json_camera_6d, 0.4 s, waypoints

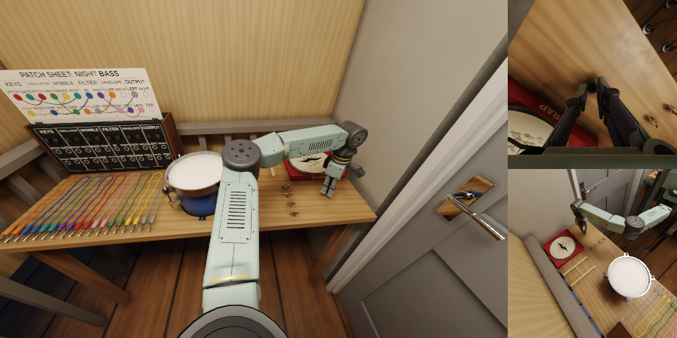R 302 82 683, 0 78 63, -64 48 -60, 16. Head -16 39. Camera 532, 0 -78 -63
{"arm": {"position": [0.302, 0.082, 0.683], "rotation": [0.771, 0.400, -0.495, -0.636, 0.485, -0.600], "gripper": 0.016}, "head": [-0.280, 0.680]}

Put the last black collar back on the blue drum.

{"arm": {"position": [0.178, 0.009, 0.646], "rotation": [0.717, 0.437, -0.543, -0.697, 0.449, -0.559], "gripper": 0.014}, "head": [-0.279, 0.680]}
